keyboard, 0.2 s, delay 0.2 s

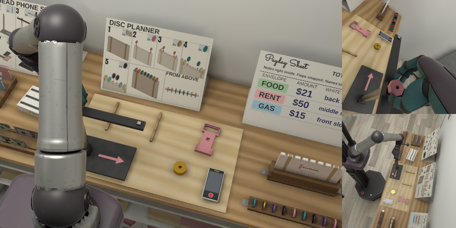R -271 1027 785, 0 100 -1, 89 0 -45, 33, tips 16 22 124, 23 69 125, 6 70 125, -10 43 56, -22 42 51. Base. Camera 1359, 2 81 58, 100 -3 0

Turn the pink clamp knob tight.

> d1 q24 z5 index 0 1 0 ring 0 0 2 little 0 0 1
